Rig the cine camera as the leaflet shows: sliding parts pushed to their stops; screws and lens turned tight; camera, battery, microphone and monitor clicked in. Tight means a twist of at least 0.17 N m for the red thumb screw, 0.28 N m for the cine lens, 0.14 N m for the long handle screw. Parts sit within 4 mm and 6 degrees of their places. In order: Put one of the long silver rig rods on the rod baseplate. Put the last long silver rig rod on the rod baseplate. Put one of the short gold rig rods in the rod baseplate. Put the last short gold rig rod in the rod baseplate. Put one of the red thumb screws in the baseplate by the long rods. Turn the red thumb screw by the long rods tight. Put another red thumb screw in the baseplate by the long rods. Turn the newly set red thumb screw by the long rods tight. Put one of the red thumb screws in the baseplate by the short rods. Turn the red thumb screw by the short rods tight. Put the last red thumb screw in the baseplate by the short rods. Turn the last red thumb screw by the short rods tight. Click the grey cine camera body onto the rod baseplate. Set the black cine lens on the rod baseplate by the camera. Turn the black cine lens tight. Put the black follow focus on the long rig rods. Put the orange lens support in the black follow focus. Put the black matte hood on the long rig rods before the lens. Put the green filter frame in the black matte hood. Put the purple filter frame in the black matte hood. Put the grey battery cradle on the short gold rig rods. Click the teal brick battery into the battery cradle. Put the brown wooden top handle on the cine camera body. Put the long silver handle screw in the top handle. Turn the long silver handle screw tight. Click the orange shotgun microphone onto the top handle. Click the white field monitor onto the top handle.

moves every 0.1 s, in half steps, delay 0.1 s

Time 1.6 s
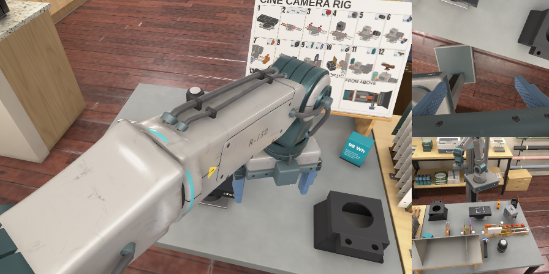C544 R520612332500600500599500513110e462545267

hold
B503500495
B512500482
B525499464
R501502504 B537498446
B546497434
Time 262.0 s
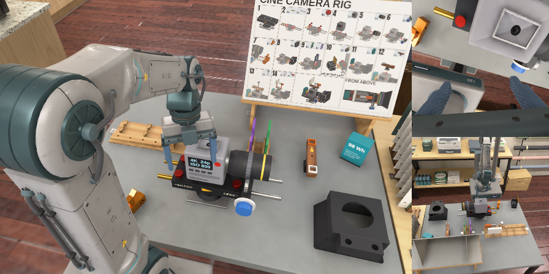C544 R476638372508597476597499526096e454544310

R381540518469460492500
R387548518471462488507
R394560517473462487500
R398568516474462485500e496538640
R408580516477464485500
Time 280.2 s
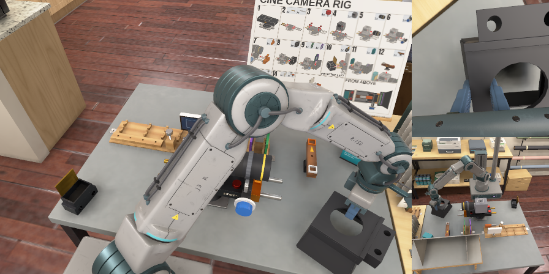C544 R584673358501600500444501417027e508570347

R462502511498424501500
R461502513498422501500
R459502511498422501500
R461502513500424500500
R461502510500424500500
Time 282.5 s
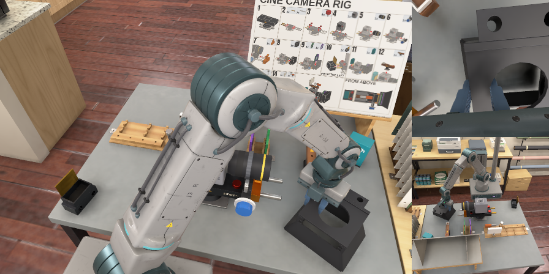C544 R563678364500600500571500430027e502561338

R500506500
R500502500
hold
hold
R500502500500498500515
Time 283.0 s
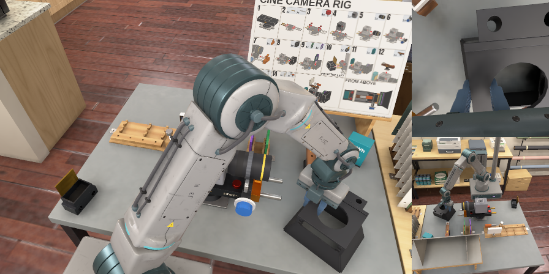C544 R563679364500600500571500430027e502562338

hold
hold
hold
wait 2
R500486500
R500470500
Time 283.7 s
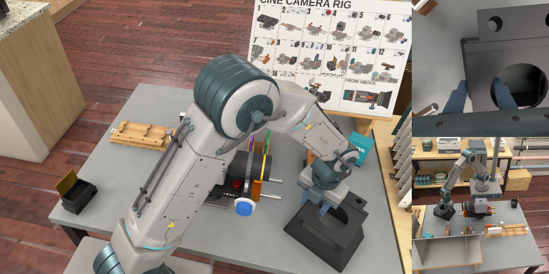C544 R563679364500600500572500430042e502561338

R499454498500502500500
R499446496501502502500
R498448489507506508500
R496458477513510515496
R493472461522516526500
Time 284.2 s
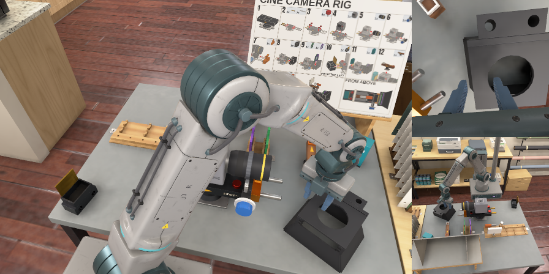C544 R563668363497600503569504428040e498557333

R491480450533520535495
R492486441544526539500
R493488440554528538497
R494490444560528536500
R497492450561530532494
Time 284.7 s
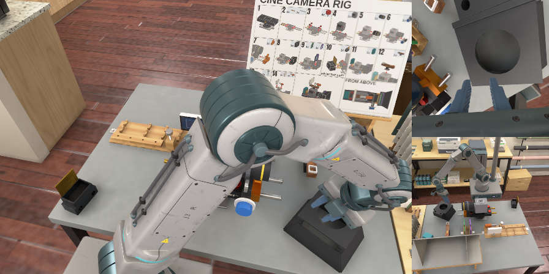C544 R561663349473588539547547426030e507559316

R499496453565532526500
R501500455565534521500
R502506456564534516500
R505512459563536515500
R508522464560538512500
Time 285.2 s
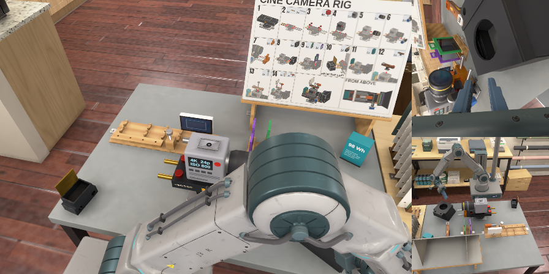C544 R561663338477547585517588455024e520569296

R508532467556540510500
R508536475549536508500
R507538484541530507500
R505530490528522505500
R503522495518514503500
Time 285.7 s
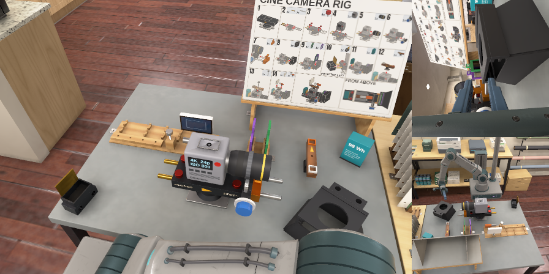C544 R563672331504506600501600494024e530587279

R502510499508508501500
R500506500
hold
hold
hold
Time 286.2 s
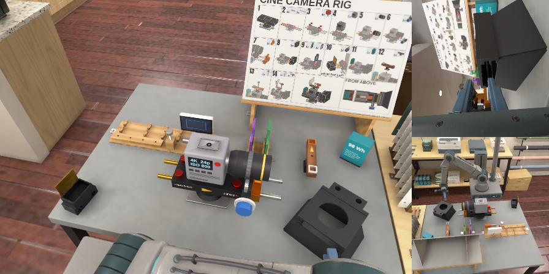C544 R564674330509500600501600500024e531590277

R501498510501498502500
R503498521500498503500
R504498536
R505500546
R503500550
R503500550
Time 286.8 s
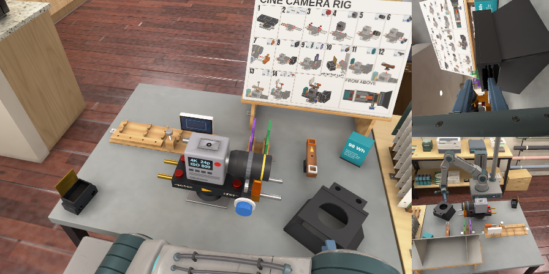C544 R564674338508500600499600500024e533589282

R504498539
R502500527
R502500511
hold
hold
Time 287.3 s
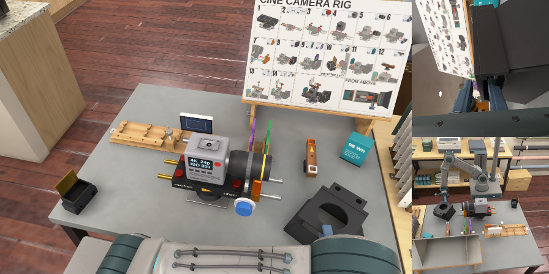C544 R565674345508500600499600500024e533589284

R498500501500500500476
hold
hold
hold
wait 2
R501486502499496498500
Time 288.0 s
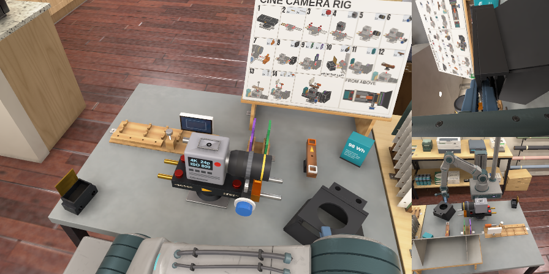C544 R565674345508500600500600500006e533589284

R504472505496492495500
R508454512491482487500
R513442518488470476500
R517434525481458469500
R516434531474452467500
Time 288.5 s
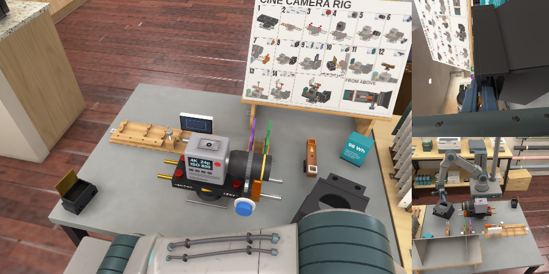C544 R567663349488511599514599490006e529580291

R513438536468448469500
R510444539464446470500
R504452541461446470500
R500456543457450471500
R495462544454452474500
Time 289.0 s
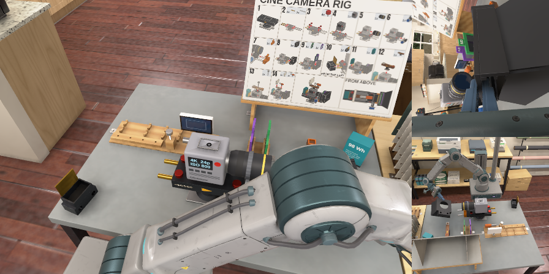C544 R569650359454550573547584472006e523571308

R495468544449454475500
R491476545448458476500
R487478546447460475500
R480484544444462474500
R477488544442464476500
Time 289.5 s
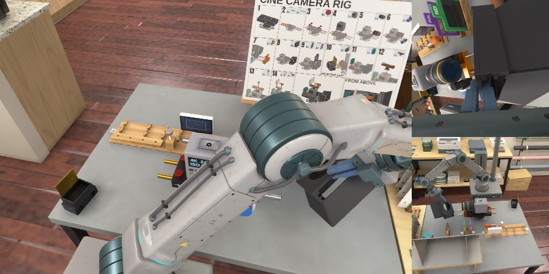C544 R566643369450584520575553461006e516568328

R473494542439468476500
R466496537439468476500
R456502532441470477500
R450506525444472477500
R449510515449474481500
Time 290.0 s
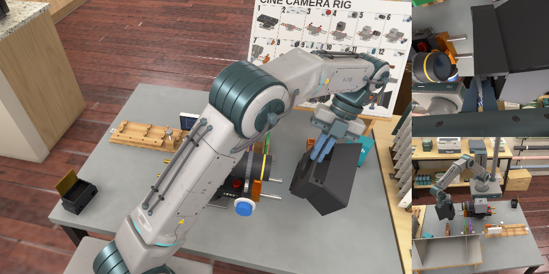C544 R557643378472588462593514466006e505569349

R453510504457478487500
R463510497469486492500
R475508495480492496500
R486504496490496498500
R493502498496498501500
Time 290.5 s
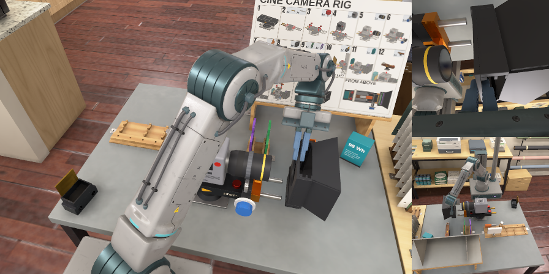C544 R549645379485578439597500475006e499569356

hold
hold
hold
hold
R494496502497500500500
R488496505
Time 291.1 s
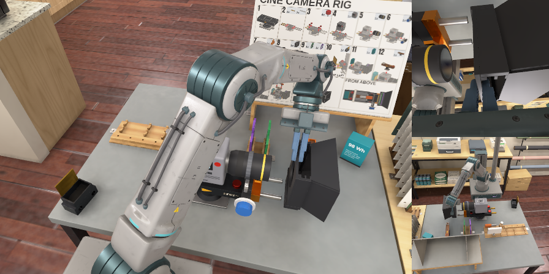C544 R549645379484577438597500476006e499569356

R487496506
R487496506499500498500
R488498505
R489498502
R490498501
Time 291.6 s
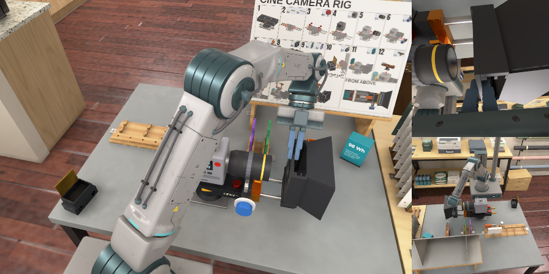C544 R546645380485576437597499476006e497568357

R491496502
hold
hold
hold
R502496499
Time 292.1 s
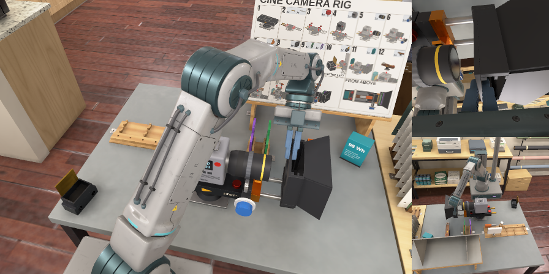C544 R545645380486577437597498476006e496568357

R507496496
R510496497
R510496497
R504496499
R497498500
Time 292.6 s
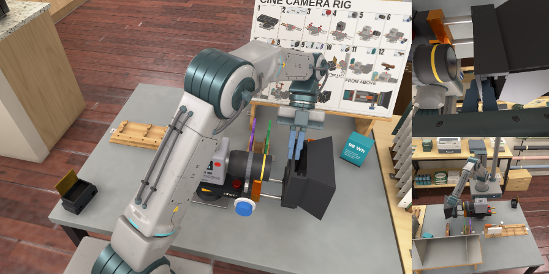C544 R547644380485576437597500476006e498569357

R493498501
R491498502
R491498502
R490498503
R491498502
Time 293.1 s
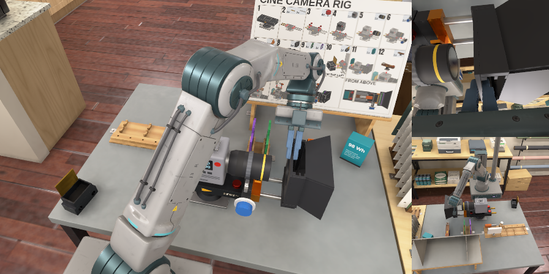C544 R545644380486576437597498476006e496568357

hold
hold
R500498500
R507498499
R509498498
R509500498
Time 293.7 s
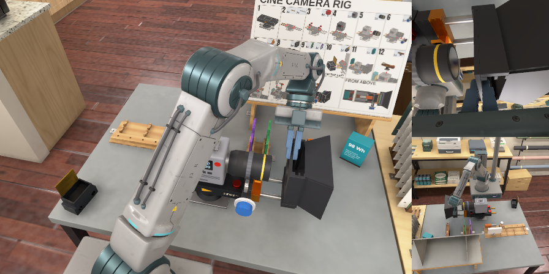C544 R546644380485576437597499476006e497569357

R504502499
R498502501
R494500502
R491498502
R490498501
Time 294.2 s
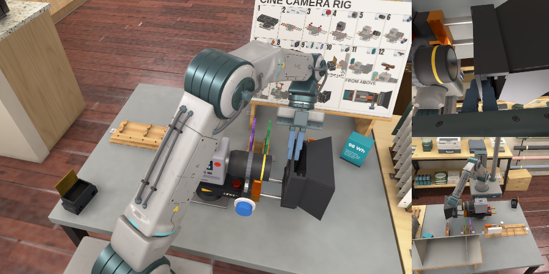C544 R546645380485576437597499476006e497569357

R491498502
hold
hold
hold
R491498502500500503500
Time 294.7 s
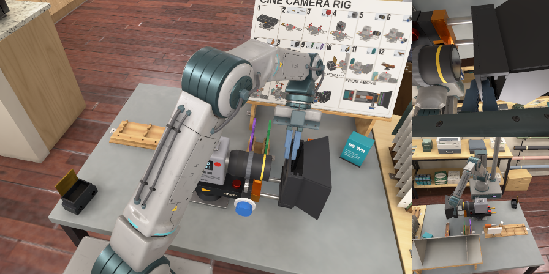C544 R545645380485576437597499476006e497568357

R480498504501500504500
R471498506
R467498507
R464498510
R464498510498500501500
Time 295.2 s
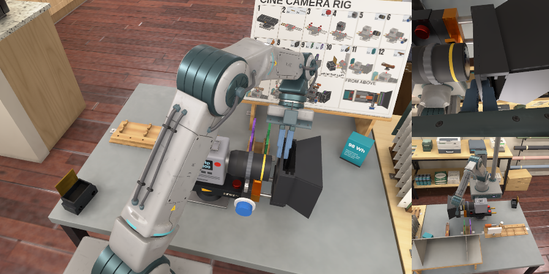C544 R538645382483577438597501476006e494566356

R470498508
R474498507
R480498504
R487500503
R493500501
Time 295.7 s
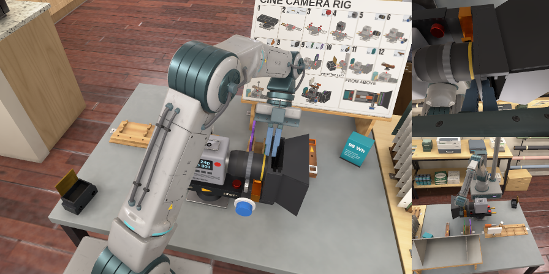C544 R532645383484576438597501476006e491565356

hold
R497498500
hold
hold
R497500500500500503514
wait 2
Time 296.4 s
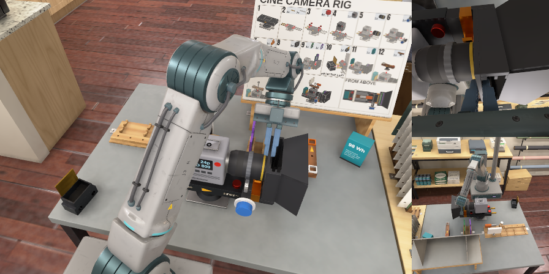C544 R532645383484576438597501476020e491565356

hold
hold
hold
R504488507
R507476518
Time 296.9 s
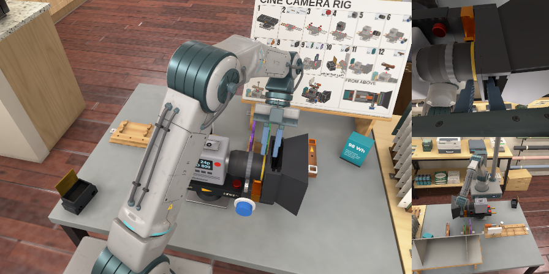C544 R532644384483576437597502476020e491565356

R509464529502498499500
R510460536504494499500
R510462539513486502500
R510474542521474509509
R511490546530460514500
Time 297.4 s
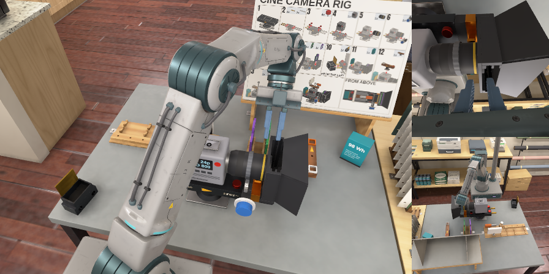C544 R534636393487581442599506486029e491566357

R512502551534450518506
R513512555537442518500
R514520556535436520506
R511526556534432518500
R511530556533432517509
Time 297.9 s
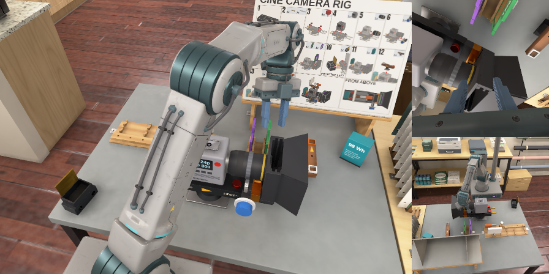C544 R537639406496593465590518539041e493565354

R511532556533432514500
R511534556530432511500
R511536556529432509500
R509538553528434508500
R506538547524440506500
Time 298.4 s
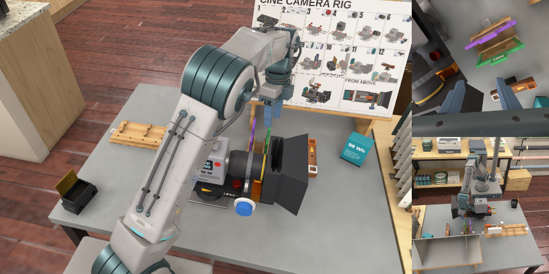C544 R540648420500599489550510586050e498566353

R504534539518450503500
R503528529513466502500
R503518516508478501500
R501510507506490500500
hold
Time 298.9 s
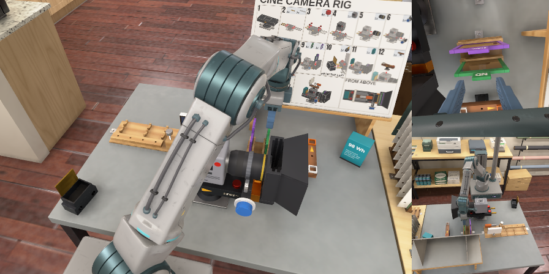C544 R541654427500600499524501597050e501568352

hold
hold
R502500499
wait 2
R500510500
R500520500
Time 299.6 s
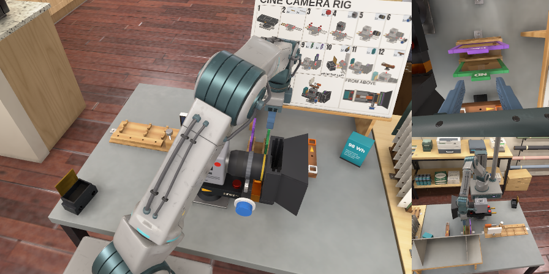C544 R541655427500600500524500597050e502568352

R502536499
R503542500
R500538500
R500528500
hold
